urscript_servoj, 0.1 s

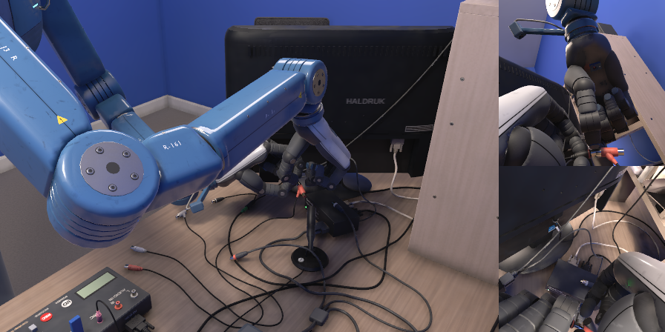R joints 43 34 -56 96 47 -77 43, 708 -123 128, -34 10 -94, 93 17 -32, 8, tips 24 46 155, 25 88 157, 9 61 105, -14 57 94, -30 56 84. L joints 17 10 -65 84 -86 -63 114, 714 -95 126, 89 -11 -44, -46 -14 -88, 0, tips 24 -55 153, 26 -78 156, 10 -63 90, -14 -60 80, -31 -59 72. Torso joints 506. Camera 480 -973 659, 12 87 -48, 99 -13 0
servoj([0.7582, 0.5916, -0.9822, 1.6694, 0.8218, -1.3396, 0.7442]) # right
rq_move(241) # right
set_thumb([0.024, 0.046, 0.155]) # right
set_index([0.025, 0.088, 0.157]) # right
set_middle([0.009, 0.061, 0.105]) # right
set_ring([-0.014, 0.057, 0.094]) # right
set_little([-0.030, 0.056, 0.084]) # right
servoj([0.2970, 0.1722, -1.1339, 1.4617, -1.4964, -1.1022, 1.9896]) # left
rq_move(255) # left
set_thumb([0.024, -0.055, 0.153]) # left
set_index([0.026, -0.078, 0.156]) # left
set_middle([0.010, -0.063, 0.090]) # left
set_ring([-0.014, -0.060, 0.080]) # left
set_little([-0.031, -0.059, 0.072]) # left
set_torso([0.506])

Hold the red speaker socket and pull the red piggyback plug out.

servoj([0.7555, 0.5916, -0.9828, 1.6688, 0.8196, -1.3369, 0.7444]) # right
rq_move(240) # right
set_thumb([0.024, 0.045, 0.155]) # right
set_middle([0.008, 0.062, 0.105]) # right
set_thumb([0.027, -0.072, 0.144]) # left
set_index([0.030, -0.060, 0.145]) # left
set_middle([0.010, -0.064, 0.090]) # left
set_ring([-0.014, -0.060, 0.079]) # left
set_little([-0.031, -0.059, 0.073]) # left
